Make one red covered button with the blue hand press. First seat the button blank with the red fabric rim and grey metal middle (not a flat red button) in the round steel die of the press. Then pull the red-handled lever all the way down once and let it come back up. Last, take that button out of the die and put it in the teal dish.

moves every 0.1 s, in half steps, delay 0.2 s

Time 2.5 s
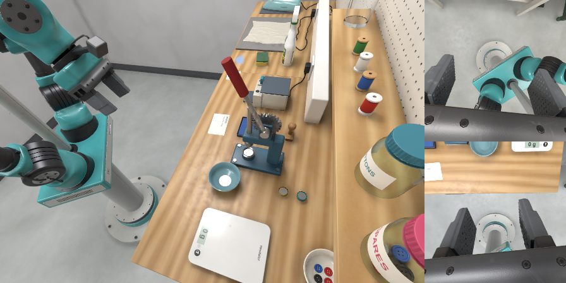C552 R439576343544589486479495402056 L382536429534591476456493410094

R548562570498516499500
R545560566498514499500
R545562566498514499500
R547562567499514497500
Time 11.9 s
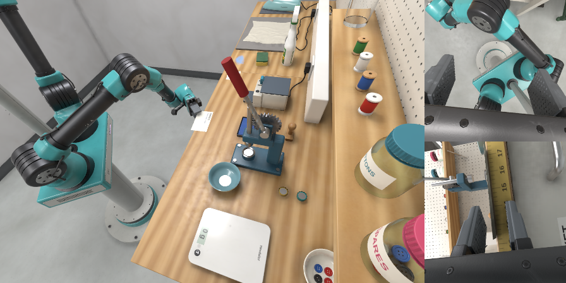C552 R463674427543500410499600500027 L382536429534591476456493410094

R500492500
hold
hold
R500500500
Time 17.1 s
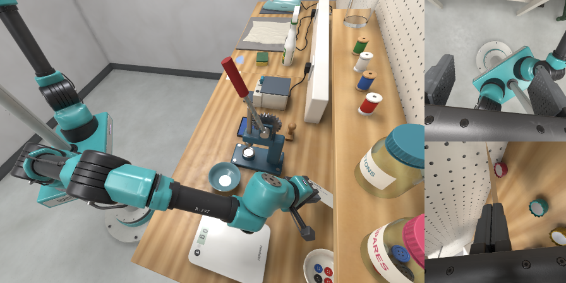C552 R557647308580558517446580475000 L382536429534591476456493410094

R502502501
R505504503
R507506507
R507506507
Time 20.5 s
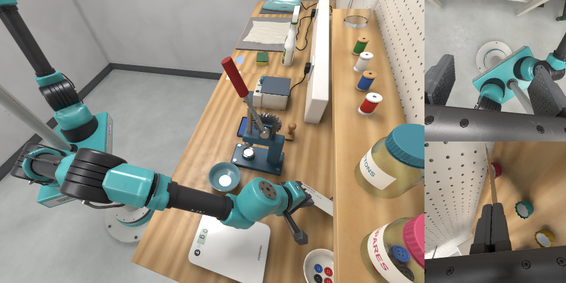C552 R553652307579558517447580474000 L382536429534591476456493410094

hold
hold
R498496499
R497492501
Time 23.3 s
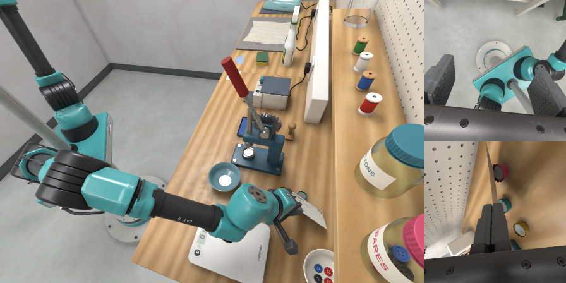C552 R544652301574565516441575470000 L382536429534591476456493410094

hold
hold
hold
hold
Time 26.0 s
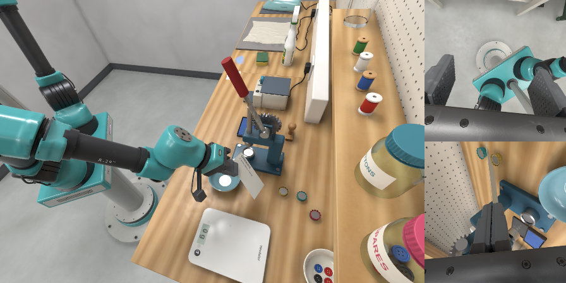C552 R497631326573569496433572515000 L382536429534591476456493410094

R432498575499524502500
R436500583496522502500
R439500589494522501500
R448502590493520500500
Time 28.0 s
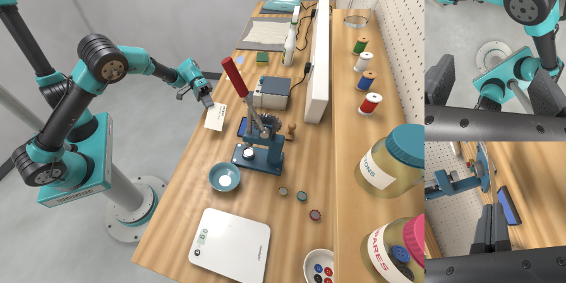C552 R482652416539542418480591537000 L382536429534591476456493410094

R502532501
R501526498
R501516498
R500510500
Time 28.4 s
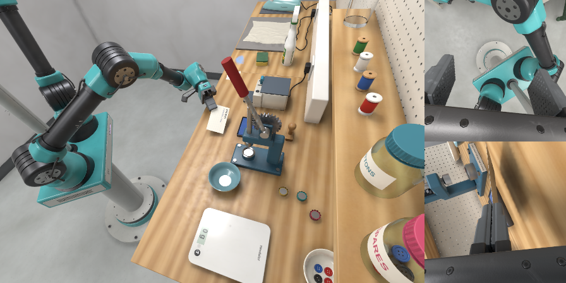C552 R484659418538541417483591537000 L382536429534591476456493410094

hold
hold
hold
R500500500500500500540
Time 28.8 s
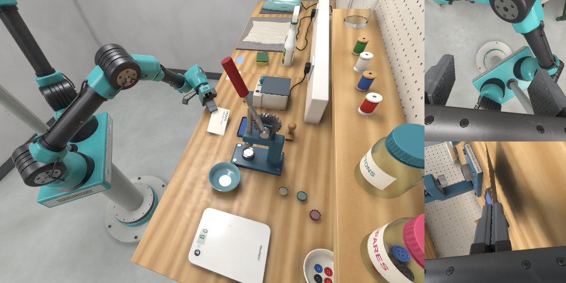C552 R484661417538541417483591537000 L382536429534591476456493410094

R500500500500500500540
R500500500502500501540
R500500500502500501540
hold
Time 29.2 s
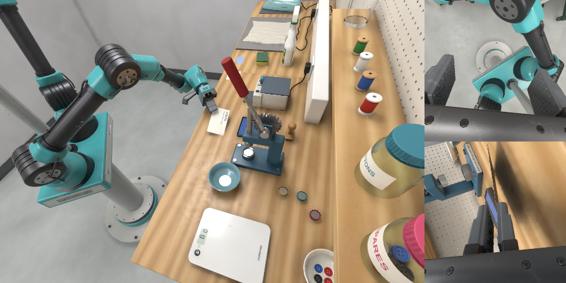C552 R484661417538541417483591537018 L382536429534591476456493410094

hold
hold
hold
R500500500502500501500
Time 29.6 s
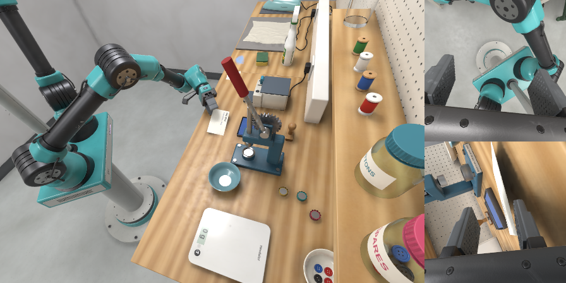C552 R484661417538541417482591537049 L382536429534591476456493410094

R501502498506500502500
R501504498514500504500
R499506497522500510500
R500508500529500514500
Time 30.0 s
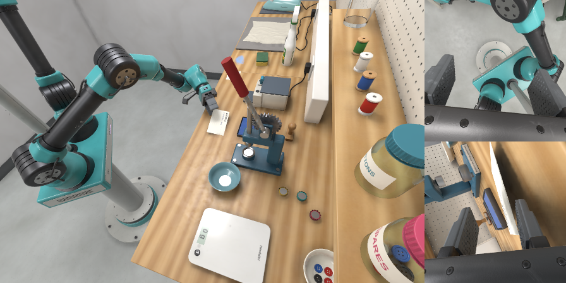C552 R484661417537548421480588544049 L382536429534591476456493410094

R499508502533502515500
R497506508533500515500
R495504511533500515500
R493496514529500514500
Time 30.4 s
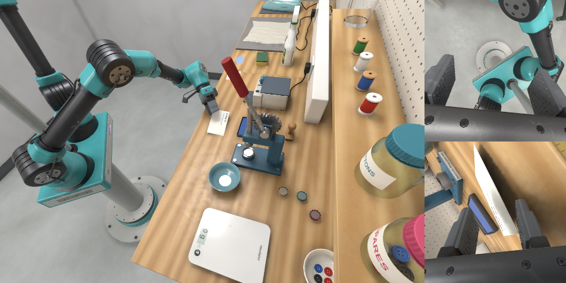C552 R483663418531567433472574561049 L382536429534591476456493410094

R492482519524500511500
R491466521518496509500
R493444517511490509500
R497428505503480509521
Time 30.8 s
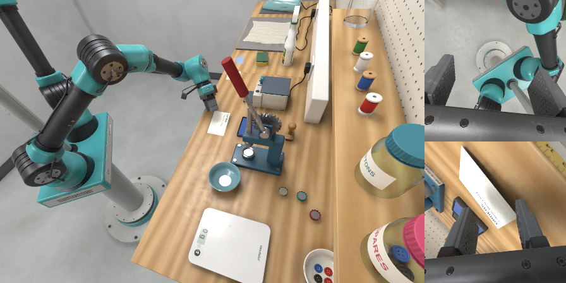C552 R482659421525581447465559573049 L382536429534591476456493410094

R499416490501470510500
R500422467498462511500
R501444443496460509500
R501468422495462508500
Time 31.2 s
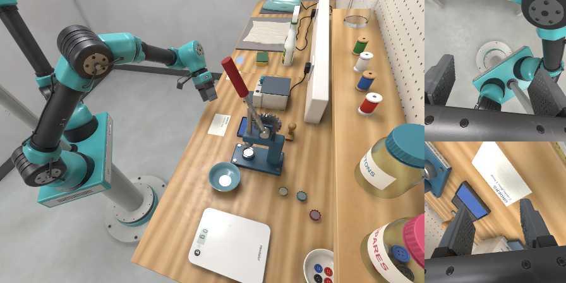C552 R481641417531583454443555561070 L382536429534591476456493410094

R501486405493464510500
R502500398492466509500
R502504396491464506500
R500504397491464506500
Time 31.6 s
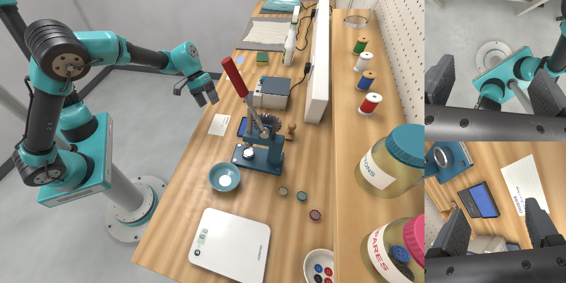C552 R482639400536583458427553543070 L382536429534591476456493410094

R500504397489466505500
R500504397488466504500
R500502397487466506500
R500502397487466506500
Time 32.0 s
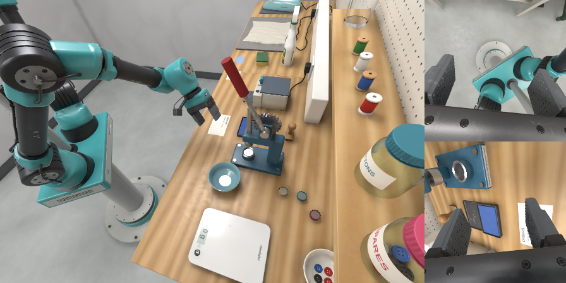C552 R482639377544581462417553517070 L382536429534591476456493410094

R500504397485466505500
R508504397482464505500
R519502402481464504500
R537502412479464503500
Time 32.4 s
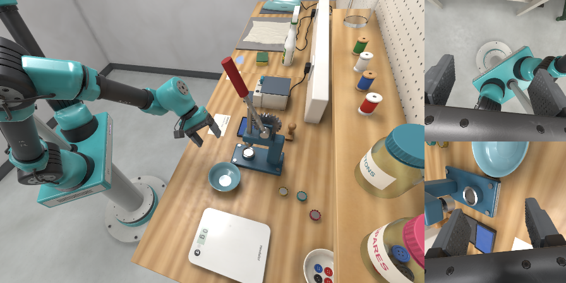C552 R483640355550579465414550488070 L382536429534591476456493410094

R558502423478464505500
R577500431478464505500
R586500439476464503500
R590500444474466502500
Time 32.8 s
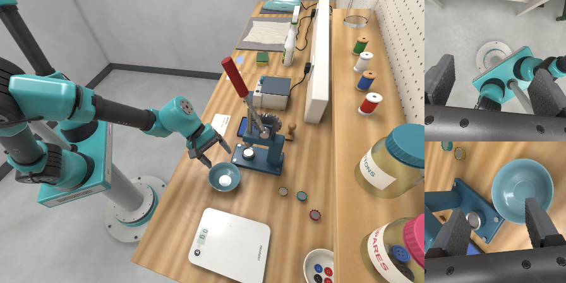C552 R496640336558575467421541454070 L382536429534591476456493410094

R595500447474466502500
R595498447473466504500
R593498449473466504500
R593500449472468503500
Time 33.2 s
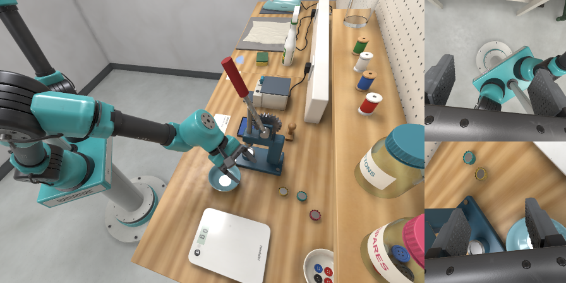C552 R514640325563571468433528431070 L382536429534591476456493410094

R593500449470468502500
R591502452472470503500
R587506455476476503500
R580514462482482502500
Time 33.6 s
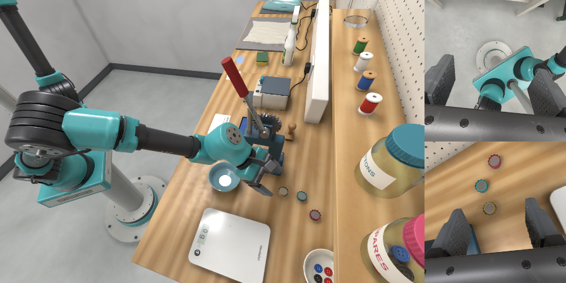C552 R534641314568566469451509413070 L382536429534591476456493410094

R575524466488488500500
R570532470
R564536475498498499500
R551530484500500500500
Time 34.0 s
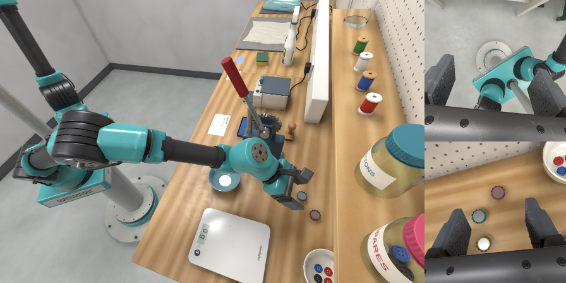C552 R550645305570564469460500408070 L382536429534591476456493410094

R535520490
R521510497
hold
hold
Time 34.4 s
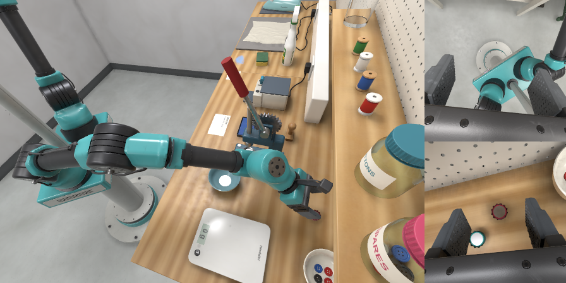C552 R558650302570564469460500408070 L382536429534591476456493410094

hold
hold
hold
R503510499500500500479
R508520496
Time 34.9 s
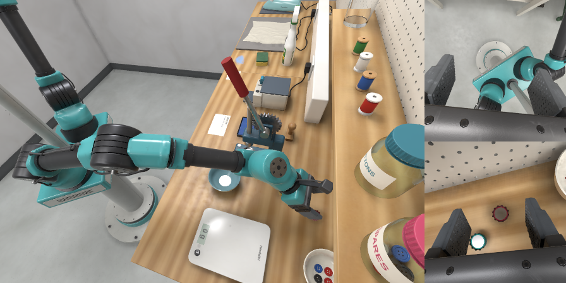C552 R558650303570564469460500408070 L382536429534591476456493410094

R514536493
R518546490
R518552490
R518550490
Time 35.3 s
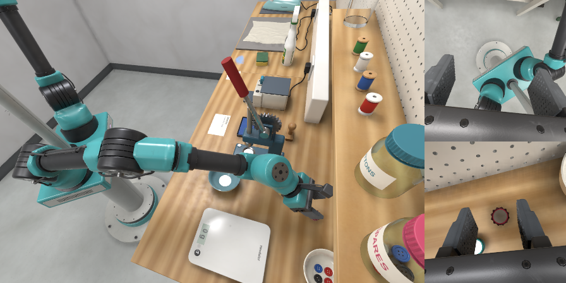C552 R561657301570564469460500408049 L382536429534591476456493410094

R513542494
R507532497
R503522499
R503516499
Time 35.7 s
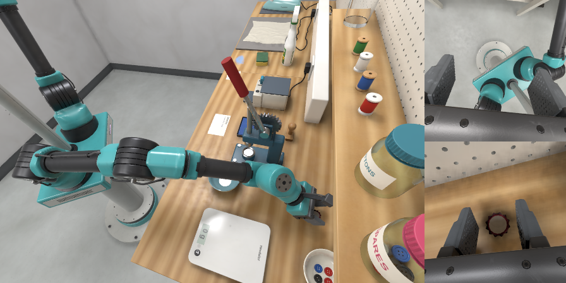C552 R564666300570564469460500408049 L382536429534591476456493410094

R501506498
hold
hold
hold
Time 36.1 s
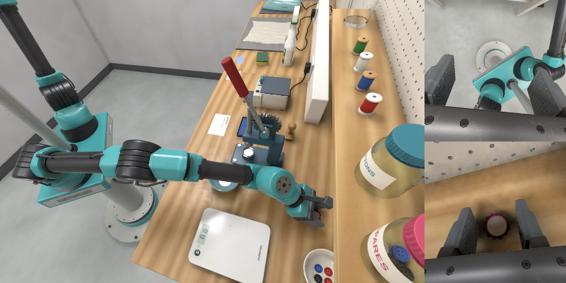C552 R564668300570564469460500408049 L382536429534591476456493410094

hold
hold
R500498500
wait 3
R501500498500500500494
R503500499500500500460
R503500499500500500460
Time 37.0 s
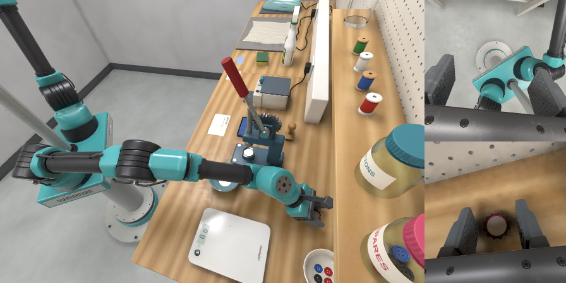C552 R564668300570564469460500408049 L382536429534591476456493410094

R500500500500500500463
hold
R500500500
R499492502
